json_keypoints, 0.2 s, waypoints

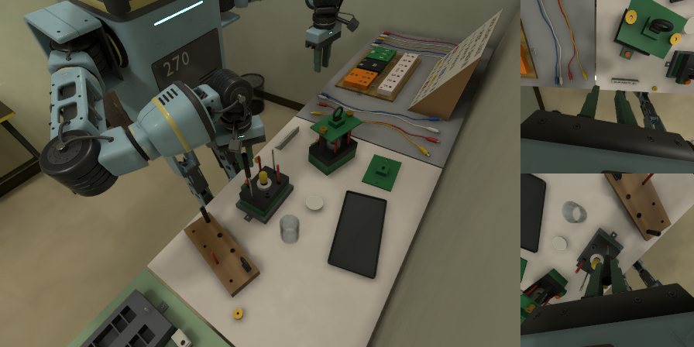R 406 -158 225, 3 -2 -100, -63 -78 0, 13. L 386 269 283, 1 0 -100, -17 -99 0, 29. Base. Camera 766 -492 731, -45 48 -75, 80 60 -10
{"right": {"points": [402.3, -155.9, 344.9, 416.0, -144.8, 225.0, 395.1, -170.7, 224.9]}, "left": {"points": [384.9, 269.9, 403.2, 381.5, 245.3, 283.3, 389.6, 293.5, 283.1]}, "base": [0.0, 0.0, 0.000]}

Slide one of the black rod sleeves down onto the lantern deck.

{"right": {"points": [402.3, -156.0, 339.9, 414.7, -146.4, 220.0, 396.5, -169.1, 219.9]}, "left": {"points": [384.8, 269.9, 403.1, 381.4, 245.3, 283.2, 389.5, 293.5, 283.1]}, "base": [0.1, 0.0, 0.000]}
